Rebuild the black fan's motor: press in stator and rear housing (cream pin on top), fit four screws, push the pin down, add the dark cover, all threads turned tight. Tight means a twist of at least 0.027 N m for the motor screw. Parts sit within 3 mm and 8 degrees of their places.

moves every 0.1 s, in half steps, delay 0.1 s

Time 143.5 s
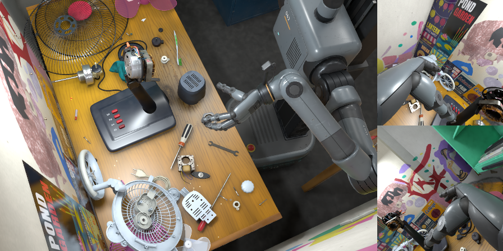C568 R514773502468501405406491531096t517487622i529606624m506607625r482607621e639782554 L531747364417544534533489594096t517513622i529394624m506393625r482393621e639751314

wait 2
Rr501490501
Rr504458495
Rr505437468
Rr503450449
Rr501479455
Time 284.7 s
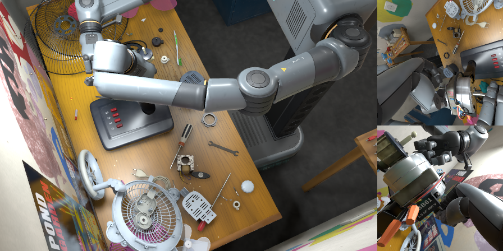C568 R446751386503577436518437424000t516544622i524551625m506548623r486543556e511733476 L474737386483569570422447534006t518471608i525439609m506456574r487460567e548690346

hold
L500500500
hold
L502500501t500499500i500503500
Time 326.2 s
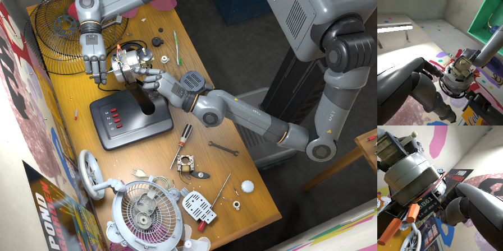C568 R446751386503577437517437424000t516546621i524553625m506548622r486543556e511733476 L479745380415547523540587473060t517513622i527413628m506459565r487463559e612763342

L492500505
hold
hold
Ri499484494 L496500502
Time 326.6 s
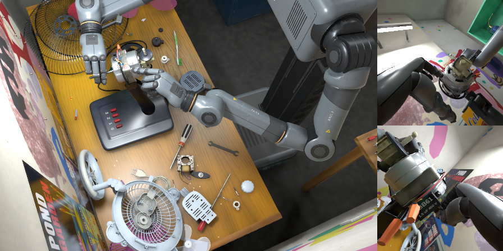C568 R446751386503577437517437424000t516546621i524553625m506548622r486543556e511733476 L478745380414546524540588473060t517513622i527414628m506459565r487463559e611764342

Rt504528484 L496498502
hold
L496498502
hold
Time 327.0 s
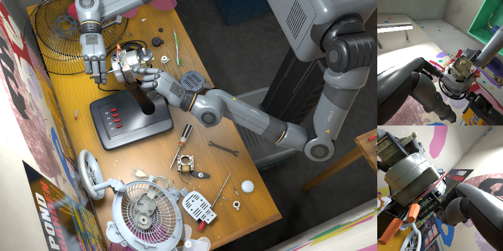C568 R446751386503577436517437424000t516546621i524552625m506548622r486543556e511733476 L478744380414546524540588473060t517513622i527415628m506459565r487463559e611763342

hold
hold
L496498502
L495498504
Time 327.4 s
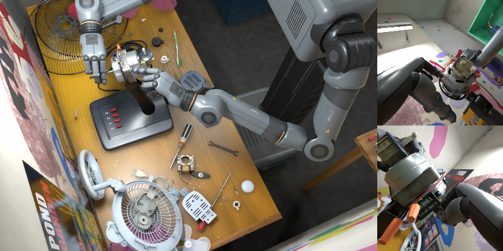C568 R446751386503577436517437424000t516546621i524552625m506548622r486543556e511733476 L478744380415546524540588473059t517513622i527415628m506459565r487463559e611763342

L497496505
L496496507
hold
L496498507
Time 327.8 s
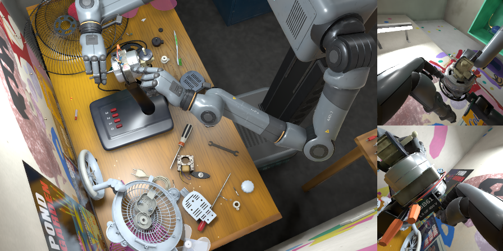C568 R446751386503577436517437424000t516546621i524552625m506548622r486543556e511733476 L478743381414546524540588473059t517513622i527416628m506459565r487463559e610763342

hold
hold
Rt505528484 L497502505
hold
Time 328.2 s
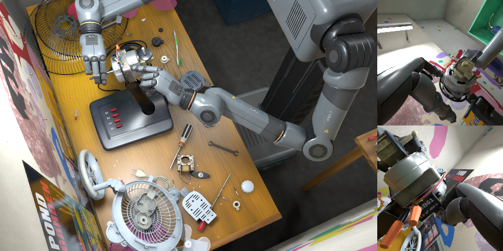C568 R446751386503577436517437424000t516546621i524552626m506548623r486543556e511733476 L477743381414546524540588473061t517513622i527412628m506459565r487463559e610764343

hold
hold
L499500506
hold
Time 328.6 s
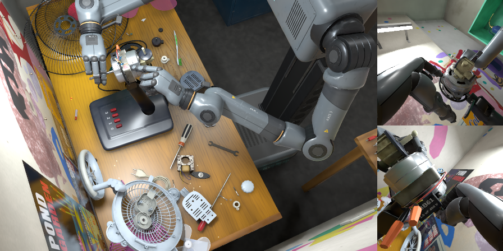C568 R446751386503577437517437424000t516546621i524552626m506548623r486543556e511733476 L477743381414546524540588473061t517513622i527411628m506459565r487463559e610764343

L499500506
hold
hold
hold
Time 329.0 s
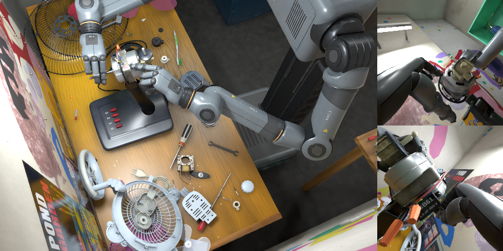C568 R446751386503577436517437424000t516546621i524552626m506548623r486543556e511733476 L477743382415546524540588473062t517513622i527411628m506459565r487463559e609764343

L503496502
L508492502
L512488503i500498500
L512486503i500497499
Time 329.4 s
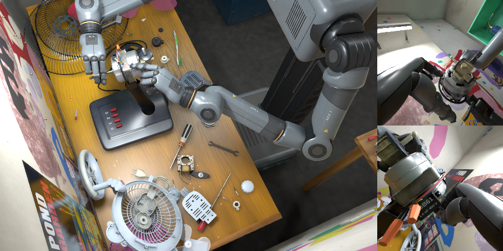C568 R446751386503577436517437424000t516546621i524553626m506548623r486543556e511733476 L478742382415547524540587473061t517513622i527411628m506459565r487463559e610764342

L509490501
Li500498500
hold
hold
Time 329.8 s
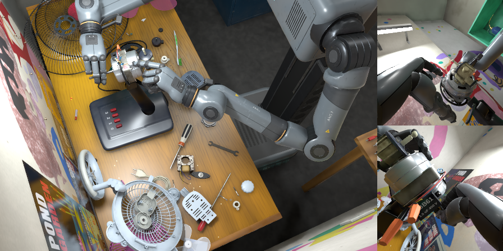C568 R446751386503577436517437424000t516546621i524553626m506548623r486543556e511733476 L479741382415547523540587473063t517513622i528408627m506459565r487463559e611763342

L490492497499504497500
L478484494500508493500
L467474489500510488500
L457468486500512484500
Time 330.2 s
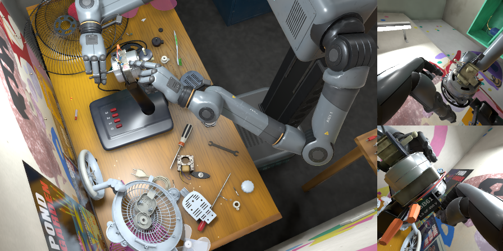C568 R446751386503577436517437424000t516546621i524553626m506548623r486543556e511733476 L475738381418551527543585471063t517513622i528408627m506459565r487463559e605756334

L452464483501514482500
L452466483501516482500
L449474492500516484500
L445484502500516481500
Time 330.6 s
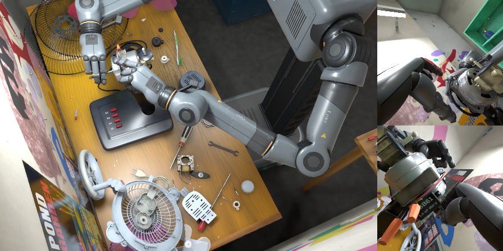C568 R446751386503577437517437424000t516546621i524552626m506548623r486543556e511733476 L464732378429560536550580466063t517513622i528408627m506459565r487463559e591733320

Ri499485494 L441490509500516481500
L440490510500516481500
L441490509501516479500
Ri499484494 L442488507500514481500
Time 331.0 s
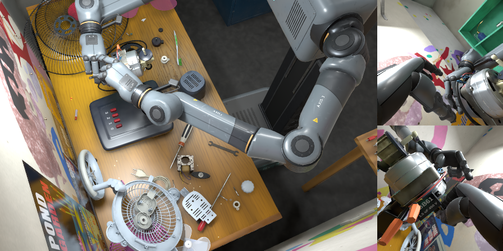C568 R446751386503577437517437424000t516546621i524553626m506548622r486543556e511733476 L452731380444569545557572460063t517513622i528408627m506459565r487463559e574704319

L452490506498512485500
L468494506497510489500
Rt505528484 L485496502
L496498502499502497500
